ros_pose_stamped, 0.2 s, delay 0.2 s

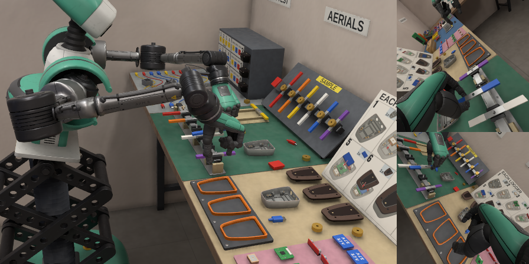R 397 -502 173, 0 0 -100, 91 42 0, 32, tips 15 14 125, 15 79 125, 7 44 74, -10 40 66, -21 39 59. L 508 -198 96, 2 2 -100, -5 100 2, 1, tips 15 -35 124, 16 -56 125, 7 -45 63, -10 -43 56, -22 -42 51. Base. Camera 64 -1384 670, 27 86 -42, 96 -28 4
right_pose: {position: {x: 0.3968, y: -0.5021, z: 0.1728}, orientation: {x: 0.537, y: 0.843, z: 0.001, w: 0.000}}
right_gripper: {position: 0.0323}
right_thumb: {thumb_x: 0.0151, thumb_y: 0.0141, thumb_z: 0.1245}
right_index: {index_x: 0.0151, index_y: 0.0792, index_z: 0.1251}
right_middle: {middle_x: 0.0066, middle_y: 0.0436, middle_z: 0.0743}
right_ring: {ring_x: -0.0098, ring_y: 0.0404, ring_z: 0.0658}
right_little: {little_x: -0.0212, little_y: 0.0386, little_z: 0.0593}
left_pose: {position: {x: 0.5076, y: -0.1977, z: 0.0963}, orientation: {x: -0.027, y: 1.000, z: 0.009, w: 0.012}}
left_gripper: {position: 0.0010}
left_thumb: {thumb_x: 0.0148, thumb_y: -0.0347, thumb_z: 0.1239}
left_index: {index_x: 0.0160, index_y: -0.0562, index_z: 0.1253}
left_middle: {middle_x: 0.0069, middle_y: -0.0452, middle_z: 0.0630}
left_ring: {ring_x: -0.0101, ring_y: -0.0434, ring_z: 0.0555}
left_little: {little_x: -0.0220, little_y: -0.0422, little_z: 0.0507}
base: {forward: 0.0000, left: 0.0000, turn_left: 0.000}

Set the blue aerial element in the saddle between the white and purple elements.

right_pose: {position: {x: 0.3969, y: -0.5019, z: 0.1729}, orientation: {x: 0.537, y: 0.843, z: 0.001, w: 0.000}}
right_gripper: {position: 0.0320}
right_thumb: {thumb_x: 0.0155, thumb_y: 0.0148, thumb_z: 0.1242}
right_index: {index_x: 0.0152, index_y: 0.0789, index_z: 0.1255}
right_middle: {middle_x: 0.0066, middle_y: 0.0437, middle_z: 0.0736}
right_ring: {ring_x: -0.0099, ring_y: 0.0404, ring_z: 0.0659}
right_little: {little_x: -0.0208, little_y: 0.0387, little_z: 0.0587}
left_pose: {position: {x: 0.4900, y: -0.2220, z: 0.0851}, orientation: {x: -0.003, y: 1.000, z: 0.005, w: 0.011}}
left_gripper: {position: 0.0000}
left_thumb: {thumb_x: 0.0168, thumb_y: -0.0506, thumb_z: 0.1186}
left_index: {index_x: 0.0185, index_y: -0.0402, index_z: 0.1190}
left_middle: {middle_x: 0.0069, middle_y: -0.0452, middle_z: 0.0629}
left_ring: {ring_x: -0.0103, ring_y: -0.0437, ring_z: 0.0553}
left_little: {little_x: -0.0213, little_y: -0.0413, little_z: 0.0513}
base: {forward: 0.0000, left: -0.0001, turn_left: 0.000}
